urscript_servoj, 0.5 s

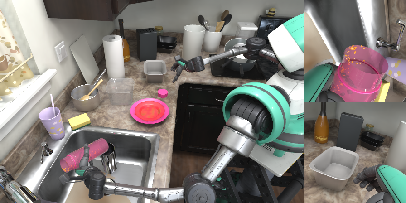R joints 93 14 -95 94 -145 87 -54, 577 49 1051, 41 24 -88, 79 -58 21, 80, tips 15 -1 125, 21 94 125, 4 95 125, -13 95 122, -28 96 107. L joints -8 43 48 70 94 -60 78, 424 669 980, 90 -42 12, -31 -43 85, 43, tips 16 -15 124, 21 -71 125, 4 -76 126, -13 -81 122, -28 -78 109. Torso joints 308. Camera -173 760 1669, 63 -47 -62, -59 -81 1
servoj([1.6316, 0.2481, -1.6634, 1.6336, -2.5363, 1.5245, -0.9473]) # right
rq_move(42) # right
set_thumb([0.015, -0.001, 0.125]) # right
set_index([0.021, 0.094, 0.125]) # right
set_middle([0.004, 0.095, 0.125]) # right
set_ring([-0.013, 0.095, 0.122]) # right
set_little([-0.028, 0.096, 0.107]) # right
servoj([-0.1395, 0.7476, 0.8416, 1.2204, 1.6467, -1.0475, 1.3586]) # left
rq_move(140) # left
set_thumb([0.016, -0.015, 0.124]) # left
set_index([0.021, -0.071, 0.125]) # left
set_middle([0.004, -0.076, 0.126]) # left
set_ring([-0.013, -0.081, 0.122]) # left
set_little([-0.028, -0.078, 0.109]) # left
set_torso([0.308])

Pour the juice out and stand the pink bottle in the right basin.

servoj([1.6305, 0.2483, -1.6641, 1.6331, -2.5368, 1.5235, -0.9469]) # right
rq_move(43) # right
set_thumb([0.015, -0.001, 0.124]) # right
set_little([-0.028, 0.095, 0.107]) # right
servoj([-0.1394, 0.8315, 0.7476, 1.1707, 1.4572, -0.8228, 1.0110]) # left
rq_move(179) # left
set_thumb([0.017, -0.046, 0.117]) # left
set_index([0.021, -0.055, 0.122]) # left
set_middle([0.004, -0.066, 0.123]) # left
set_ring([-0.012, -0.077, 0.121]) # left
set_little([-0.028, -0.077, 0.109]) # left
